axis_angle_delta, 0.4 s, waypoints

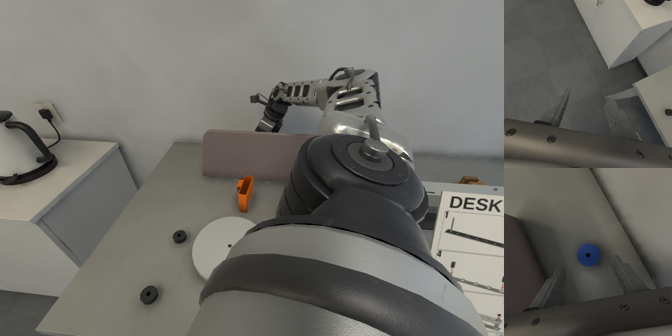R 309 -730 832, 42 0 -91, 1 -100 0, 70. L 440 247 1066, 54 -20 -82, -34 -94 0, 55. Base. Head -68 38. Camera 72 -80 1250, 29 -73 -62, -93 -37 0

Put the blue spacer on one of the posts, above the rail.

right position: 2.4 0.2 -6.3
base: 0.0 0.0 0.0
head: 0.1 0.0
